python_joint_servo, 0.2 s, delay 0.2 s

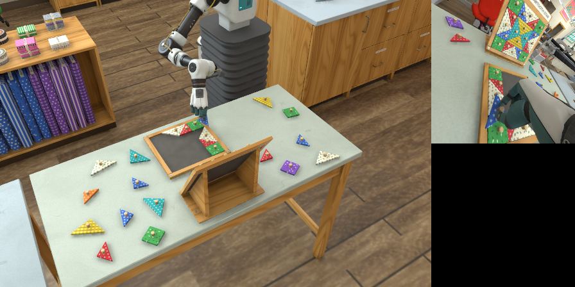R joints 0 50 106 26 -72 44, 445 -493 84, 0 0 -100, 86 -50 0, 2, tips 15 33 124, 16 56 126, 7 44 66, -10 41 59, -22 41 53. Torso joints 403. Base. Camera 1652 -1158 1182, -63 38 -68, 53 85 -2
arm.servo_j([-0.001, 0.878, 1.850, 0.453, -1.263, 0.775])
arm.gripper.move(0.002)
arm.move_thumb(0.015, 0.033, 0.124)
arm.move_index(0.016, 0.056, 0.126)
arm.move_middle(0.007, 0.044, 0.066)
arm.move_ring(-0.010, 0.041, 0.059)
arm.move_little(-0.022, 0.041, 0.053)
torso.move(0.403)
base.move(0.000, 0.000, 0.000)

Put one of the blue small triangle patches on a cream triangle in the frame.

arm.servo_j([0.127, 0.763, 1.692, 0.267, -1.374, 0.909])
arm.gripper.move(0.001)
arm.move_thumb(0.017, 0.041, 0.122)
arm.move_index(0.017, 0.048, 0.124)
arm.move_middle(0.007, 0.045, 0.066)
arm.move_little(-0.021, 0.040, 0.054)
